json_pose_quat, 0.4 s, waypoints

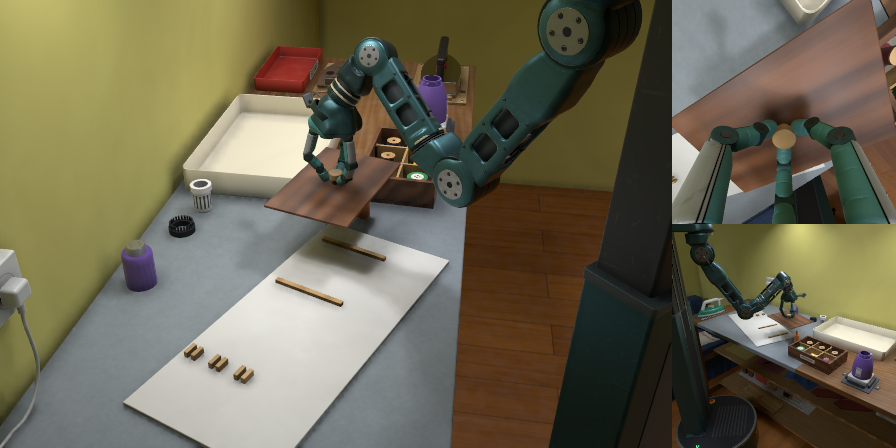R 501 127 945, 2 0 -100, -49 -87 -1, 21, tips 0 -18 152, 16 9 152, -17 10 152. Base. Camera -535 822 1616, 70 -47 -53, -56 -83 -1
{"arm": {"position": [0.501, 0.127, 0.945], "rotation": [0.003, -0.968, 0.252, -0.010], "gripper": 0.021, "thumb": [0.000, -0.018, 0.152], "index": [0.016, 0.009, 0.152], "middle": [-0.017, 0.010, 0.152]}, "base": [0.000, 0.000, 0.000]}

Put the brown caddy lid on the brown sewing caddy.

{"arm": {"position": [0.584, 0.004, 0.947], "rotation": [0.006, -0.979, 0.201, -0.023], "gripper": 0.006, "thumb": [0.000, 0.004, 0.140], "index": [-0.011, -0.006, 0.133], "middle": [0.010, -0.006, 0.133]}}
